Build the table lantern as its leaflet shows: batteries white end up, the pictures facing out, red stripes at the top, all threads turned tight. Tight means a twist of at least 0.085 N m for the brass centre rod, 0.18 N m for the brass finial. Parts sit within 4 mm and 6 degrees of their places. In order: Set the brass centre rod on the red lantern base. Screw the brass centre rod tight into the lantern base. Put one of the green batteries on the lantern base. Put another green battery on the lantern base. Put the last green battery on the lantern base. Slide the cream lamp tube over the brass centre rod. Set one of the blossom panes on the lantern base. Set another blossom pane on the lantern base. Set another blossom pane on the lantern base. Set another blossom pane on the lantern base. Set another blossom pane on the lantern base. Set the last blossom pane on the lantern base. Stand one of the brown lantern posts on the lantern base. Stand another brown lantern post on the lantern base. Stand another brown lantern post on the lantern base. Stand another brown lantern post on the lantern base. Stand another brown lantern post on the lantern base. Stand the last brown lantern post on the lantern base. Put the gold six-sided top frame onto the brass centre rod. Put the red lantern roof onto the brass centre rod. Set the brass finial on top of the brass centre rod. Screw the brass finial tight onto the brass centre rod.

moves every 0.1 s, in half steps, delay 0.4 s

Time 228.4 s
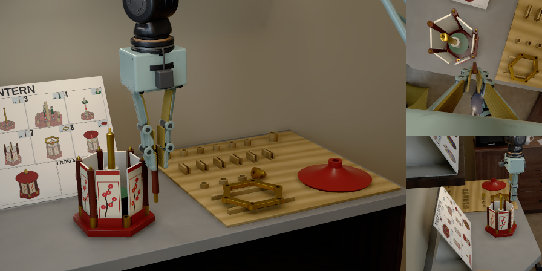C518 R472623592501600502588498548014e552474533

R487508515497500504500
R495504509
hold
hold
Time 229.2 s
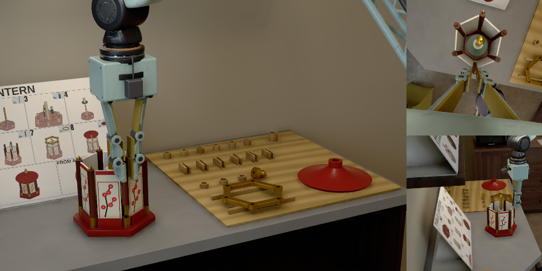C518 R458626585499600501587500549014e543478531

R500502500
R500506500
R500510500
R500512500
R499512498
R500512500
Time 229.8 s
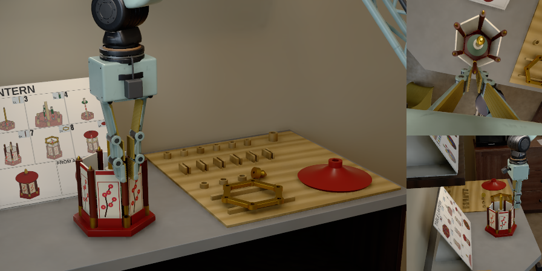C518 R458626585500600501587500549014e543479531

R500510500
R500510500
R500512500
R500514500
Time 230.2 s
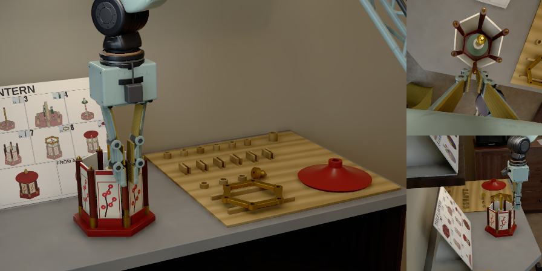C518 R458629585500600501587500549014e542479531

R500512500
R500510500
R500510500
R500508500
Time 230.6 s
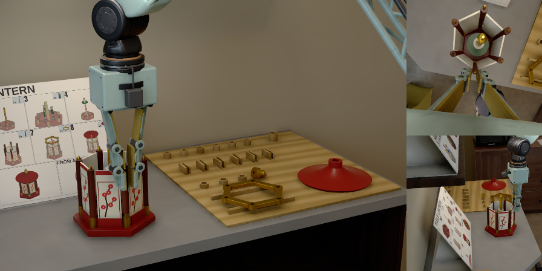C518 R458631585500600501587500549014e541480532

hold
R500500500
hold
hold
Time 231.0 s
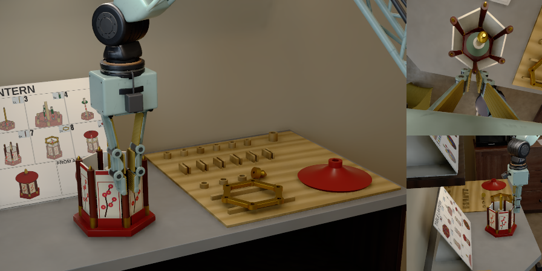C518 R458633585500600501587500549014e540481532

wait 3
R500500500500500500540
R500500500500500500540
R498500501500500500540
R498500501500500500540
R500500500500500500540
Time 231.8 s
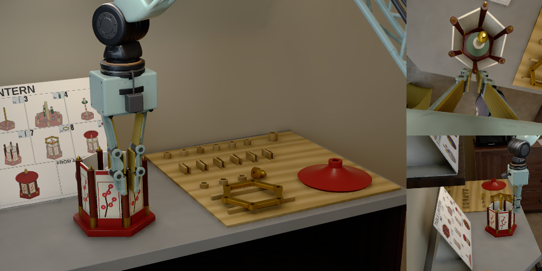C518 R458633585500600501587500549014e540481532

R500500500500500500540
R500500500500500500540
R500500500500500500540
R500500500500500500540
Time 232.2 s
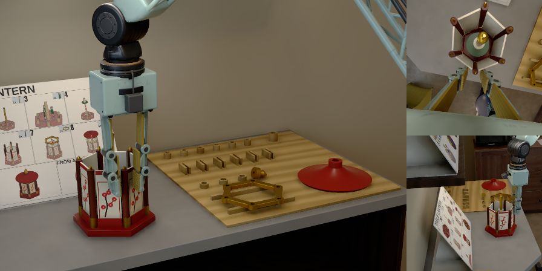C518 R458633585500600501587500549054e540481532

R500500500500500500540
R500500500500500500540
R500500500500500500533
hold
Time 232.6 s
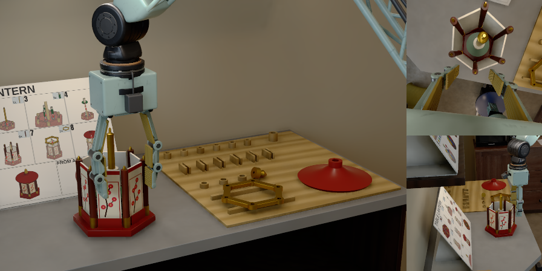C518 R458633585500600501587500549112e540481532

hold
hold
hold
hold
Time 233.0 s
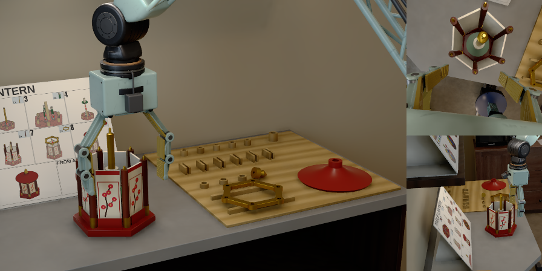C518 R458633585500600501587500549162e540481532

hold
R505498491
R515494475
R533496476500492500500
R559504499500474500500
R580512533500456500500
R594518557497444499500
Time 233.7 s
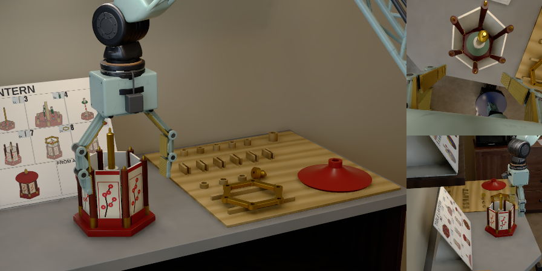C518 R459633584500600501587500549166e540481532

R597522569499440498500
R600522574499438498500
R599522573501438497500
R599522573501440497500
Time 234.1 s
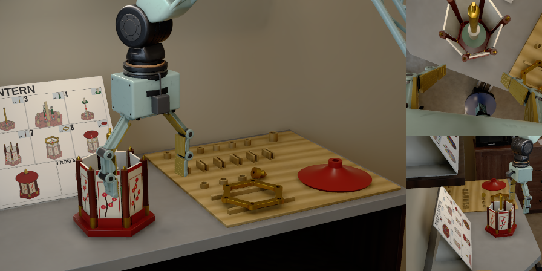C518 R472634586499600501574500567166e547476531

R598524571503440496500
R600522574503440496500
R599524573503438496500
R599524573503438496500
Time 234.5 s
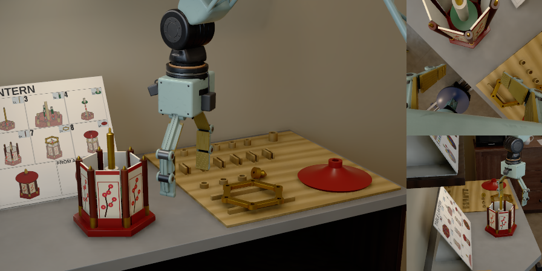C518 R492639601498600499537501593166e556475540

R592522567503444496500
R579520560505452496500
R562518546505462496500
R537518527503476496500
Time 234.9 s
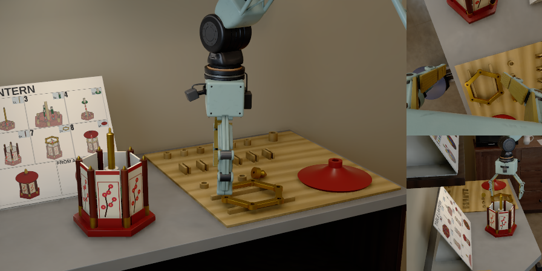C518 R515644618498600499486501599166e567476553

R518518514503490496500
R504510505
hold
R500498500502500499500
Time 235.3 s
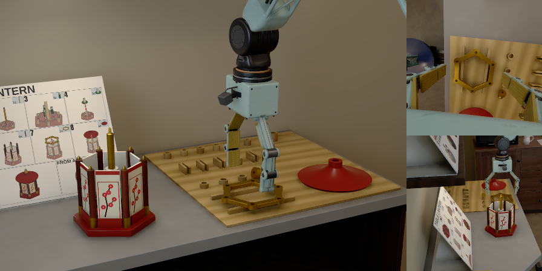C518 R528648628499600499458501591166e573478560

hold
hold
hold
R499514498500500500490
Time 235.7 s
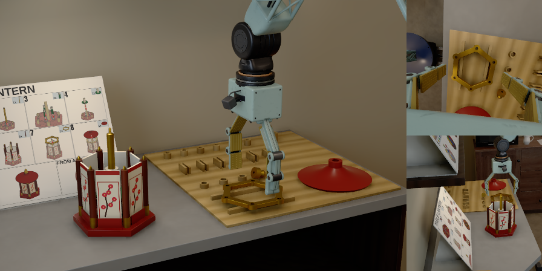C518 R529649628500600500457500590166e572479560

R500528496
R498538496
R499534498
R500522500
hold
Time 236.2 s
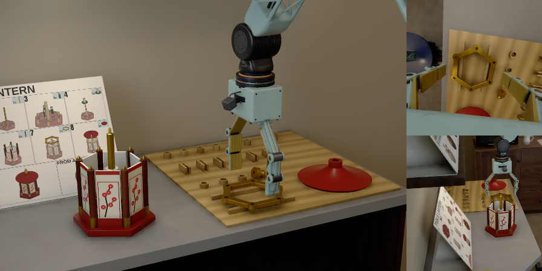C518 R529652628500600500457500590166e571480562

hold
hold
hold
hold
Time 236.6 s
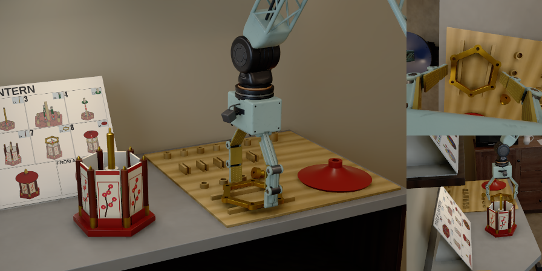C518 R529657628500600500457500590156e570482564

R500500500500500500460
R500500500500500500460
R500500500500500500460
hold
R500500500500500500460
R500500500500500500490
R500500500500500500490
R500500500500500500490
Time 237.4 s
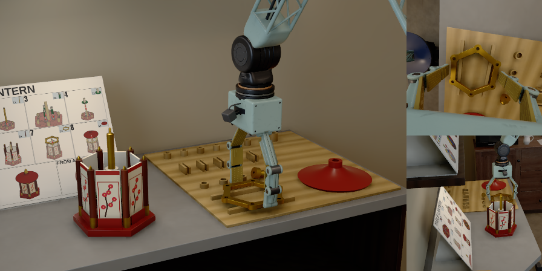C518 R529657628500600500457500590141e570482564

hold
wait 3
R500490500
R498478501
R490452498500502500500
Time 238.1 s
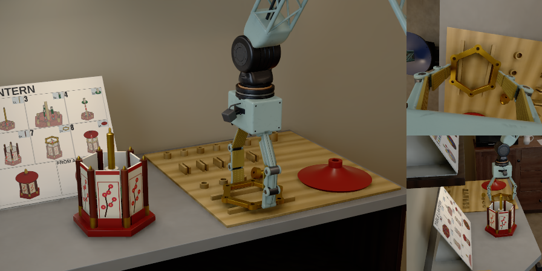C518 R529657628500600500457500590140e570482564

R480428494500504500500
R457410485499506498500
R435404480499510498500
R418404477499512498500
R416404476498512501500
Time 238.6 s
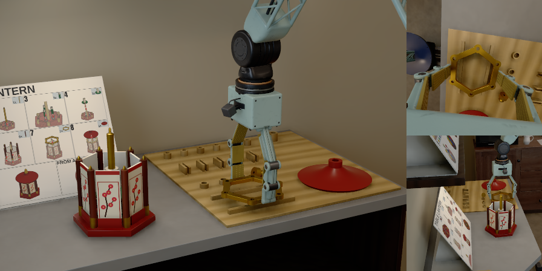C518 R527650628499600500458500591140e572478559

R410410474498514501500
R403414473499514503500
R395424470499516503500
R392430469496516502500
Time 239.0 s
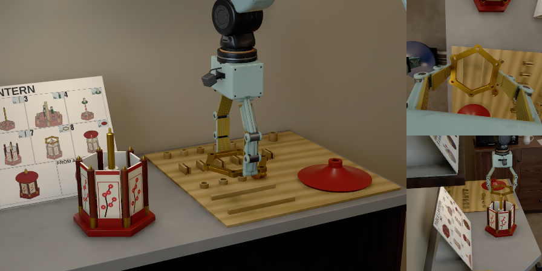C518 R514630623501600501465499594140e570473548

R387440467496516502500
R384446466499518503500
R380454466499518503500
R379460464499518503500
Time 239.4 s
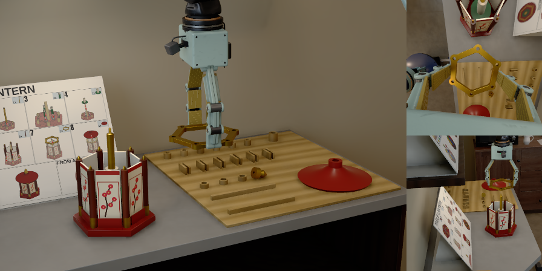C518 R494613617501600501476499597140e564472541

R377484465499518503500
R384508466500518504500
R411546476500512504500
R447572485500508504500
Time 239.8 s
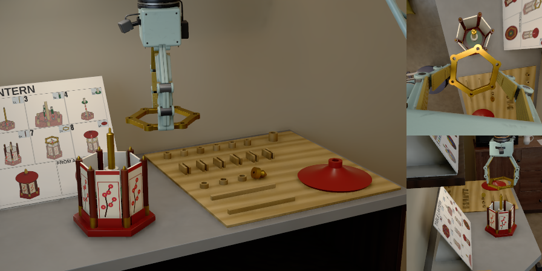C518 R470601610501600501489500599140e552476538

R475580494
R493570499
R500554500
R503540501
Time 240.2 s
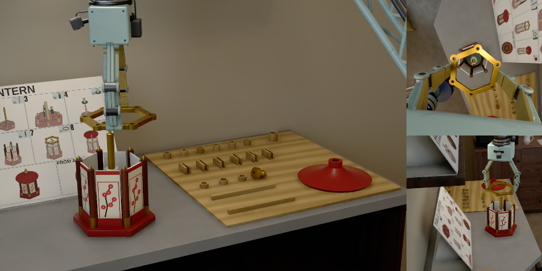C518 R449605604502600500500500600140e538485539

R503520501
hold
hold
hold
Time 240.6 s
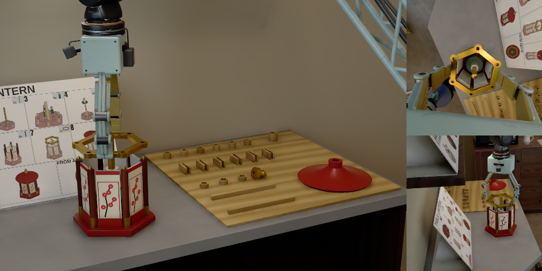C518 R447618603500600500501500600140e536487541

R498500501
hold
hold
hold
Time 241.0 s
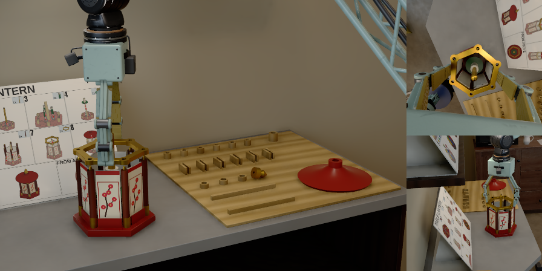C518 R448620603500600500501500600140e536487541

hold
R502500499
R502502499
R500506500
R500510500
R500512500
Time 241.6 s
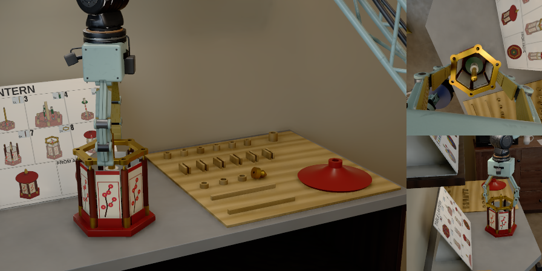C518 R448620603500600500501500600140e536488541

R500510500
R500508500
R500508500
hold
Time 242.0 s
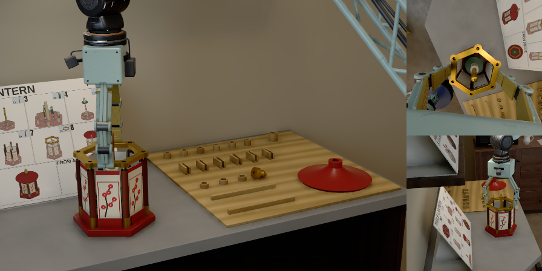C518 R448622603500600500501500600140e535488541

R502502499
R500500500
hold
hold
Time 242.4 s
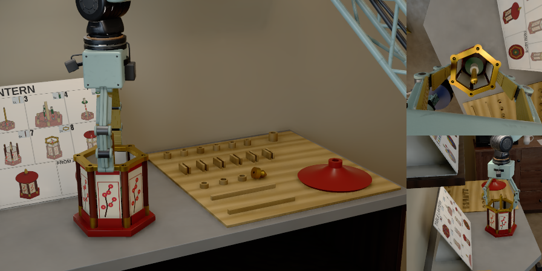C518 R447624603500600500501500600140e535489542

hold
hold
hold
R500500500500500500516
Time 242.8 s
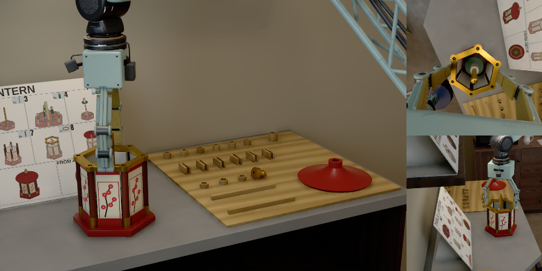C518 R447624603500600500501500600140e535489542

hold
hold
R502500499
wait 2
R500498500
R500490500
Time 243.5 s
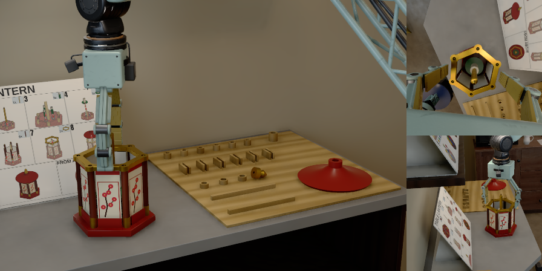C518 R447624603500600500501500600156e535489542

R500476500
R500458500
R500442500
R500434500
R504434503
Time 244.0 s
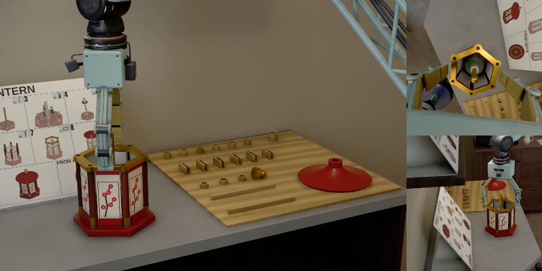C518 R448623603500600500501500600156e535488541

R523440511500506500500
R550450521500512500500
R584484533497520499500
R605514543497524499500
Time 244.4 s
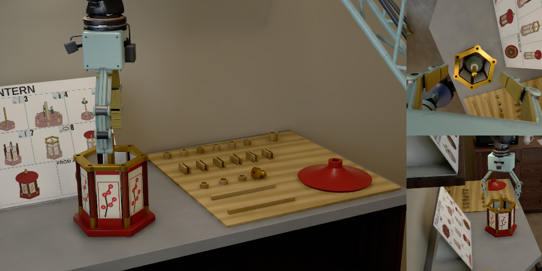C518 R448610603499600500501500600156e539484539

R617532551499526498500
R616530549499526498500
R616530549501528497500
R616530549501528497500
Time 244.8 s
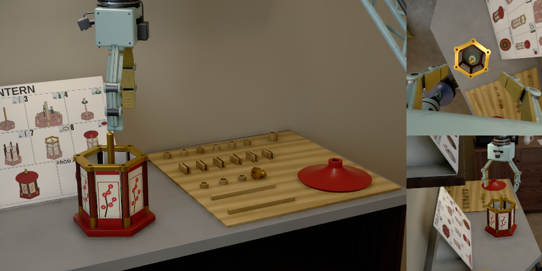C518 R460603608499600500511500599156e550478540

R618528548501526497500
R616530549501526497500
R614532550501526497500
R615530547500526496500
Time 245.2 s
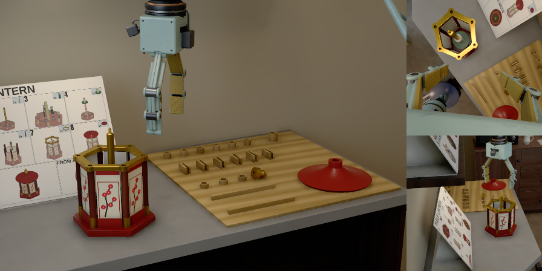C518 R484610619499600500531501595156e562474544

R616530549500526496500
R616532549502528495500
R616530549503528496500
R616532549503526496500
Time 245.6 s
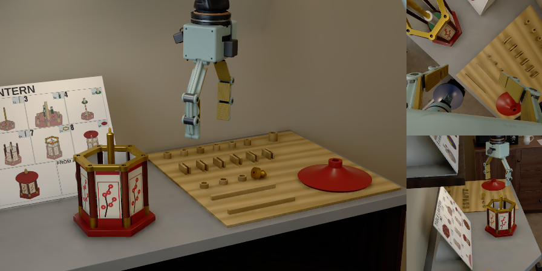C518 R508617629498600500548501588156e573472549

R616530549501526497500
R614532550500526496500
R616530549502528495500
R615532547503528496500
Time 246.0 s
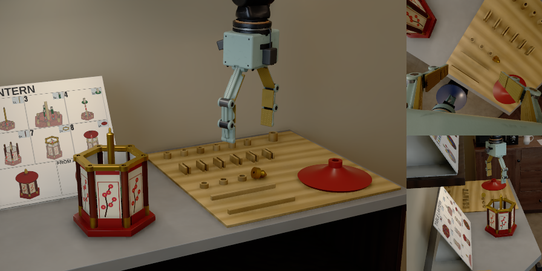C518 R529622638498600499563501578156e580472554

R617530546503526496500
R614532550503526496500
R603532544502524495500
R586528537502520495500
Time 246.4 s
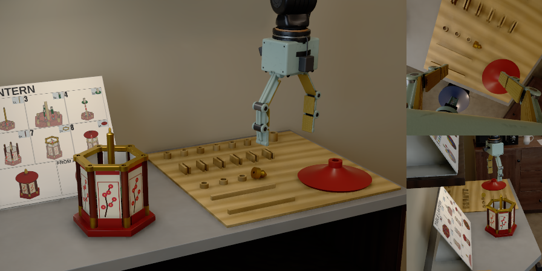C518 R556630650498600499578502562156e593474563

R556524524503512496500
R532520516503506496500
R512512506
hold
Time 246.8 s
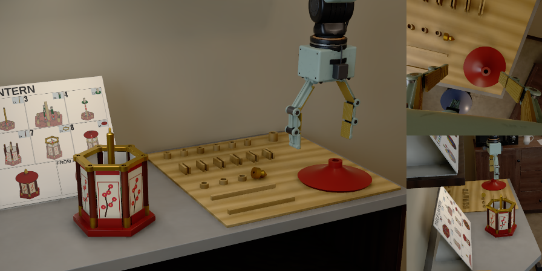C518 R579636659498600499588502547156e603477571

R500498500501500497500
hold
hold
hold
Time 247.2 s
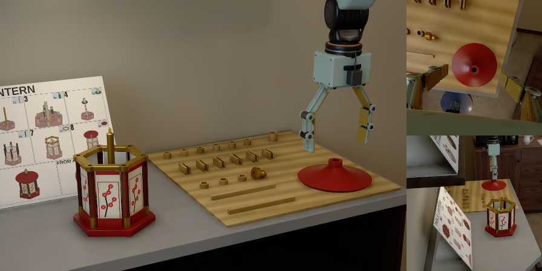C518 R585639662499600500590501543156e604479573

R499518498500500500460
R498534496500500500460
R496544497500500500460
R499538498
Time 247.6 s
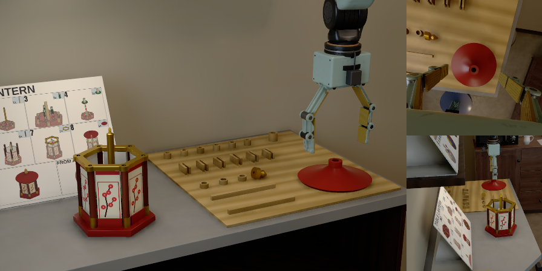C518 R585639662500600500590500543156e604479573

R500524500502500499460
R500508500503500501460
R499498498501500502460
R502500499500500500460
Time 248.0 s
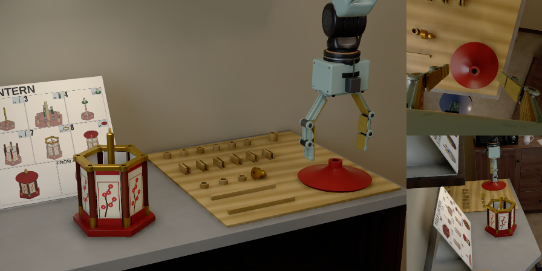C518 R585646661500600500590500543140e603482577

R500502500500500500460
hold
hold
hold
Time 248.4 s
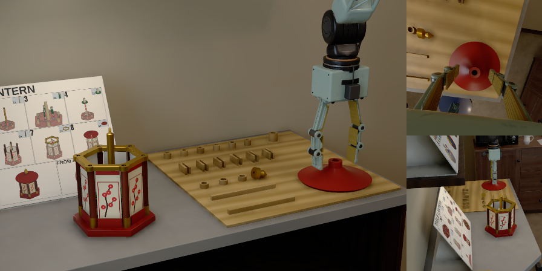C518 R585648661500600500590500543083e603482577

R500498500500500500460
R500498500500500500460
R500500500500500500460
hold
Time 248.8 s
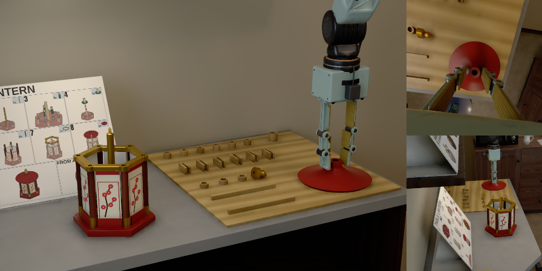C518 R585648661500600500590500543050e603482577

hold
hold
hold
hold
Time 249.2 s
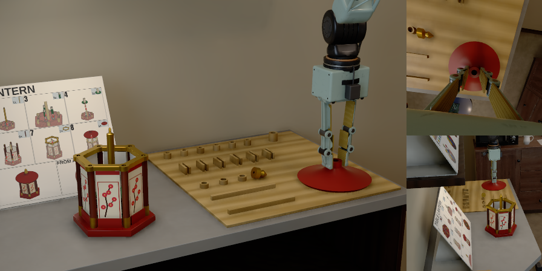C518 R585648661500600500590500543035e603482577

R500490500
R497478499
R487454495
R467438487
R432434473
R401442459
R385448453
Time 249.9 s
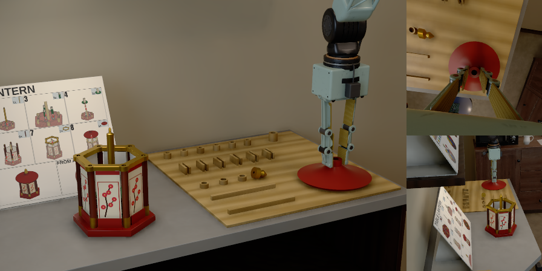C518 R584645661500600500590500543035e603480575

R382448452
R382448452
R382448452
R384446451
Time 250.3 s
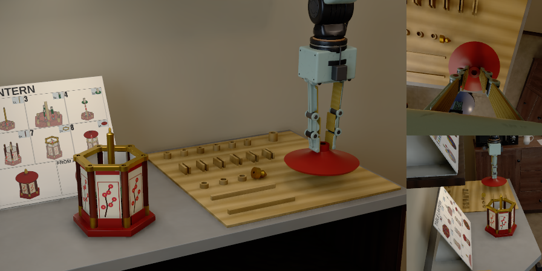C518 R569632654501600501590499543035e595474564

R382448452
R382448452
R385448453
R383448454
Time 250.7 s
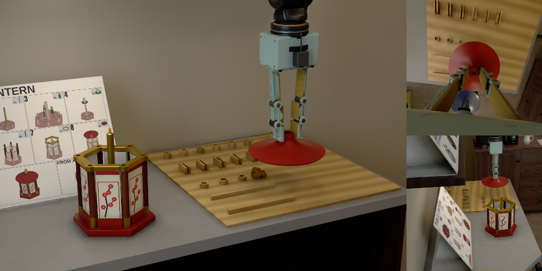C518 R545621644501600501590498543035e586471554

R382448452
R382450452
R382448452
R383450454
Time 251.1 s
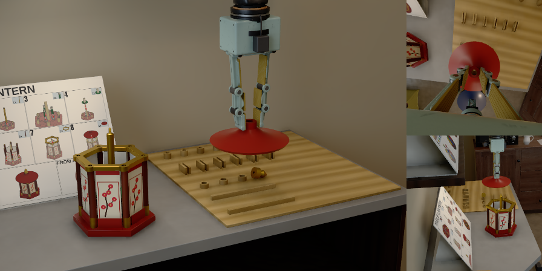C518 R524612635501600501590498543035e579469548

R383450454
R382452452
R379458451
R378466452
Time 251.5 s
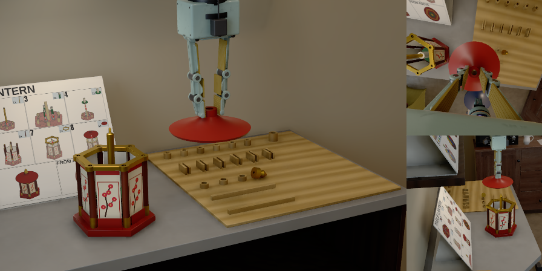C518 R497600624501600501590498543035e567470541

R378478452
R387502454
R400530461
R433556476
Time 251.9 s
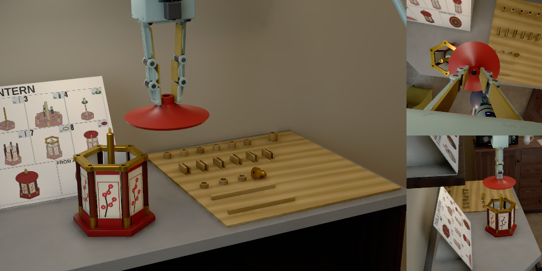C518 R475591615501600501590499543035e558473538

R466566489
R490558498
R501540502
R501522502
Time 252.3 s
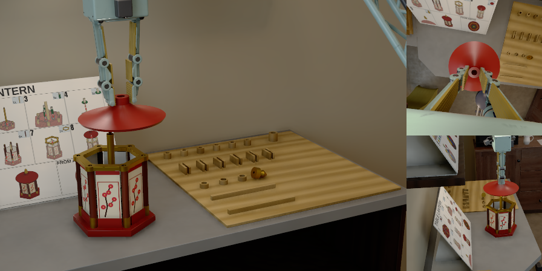C518 R452590605502600501590498543035e544480537

R501508502
hold
hold
hold
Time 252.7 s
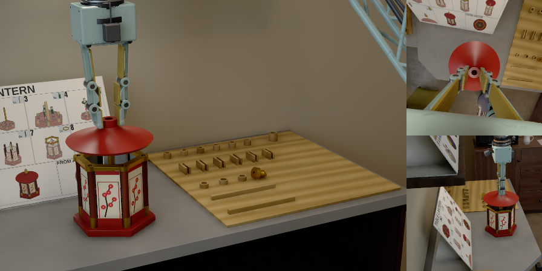C518 R448603603500600500590500543035e540483538

hold
R500502500499500498500
R500504500
R500508500
R501508502
R500510500
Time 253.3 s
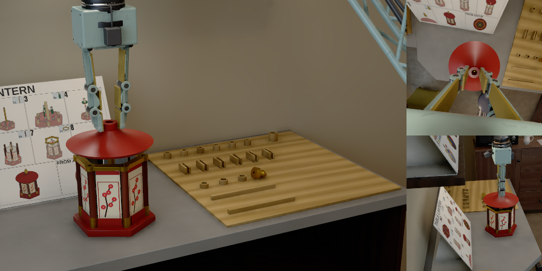C518 R448603603500600500590500543035e540483538

R500510500
R500510500
R500508500
R500510500
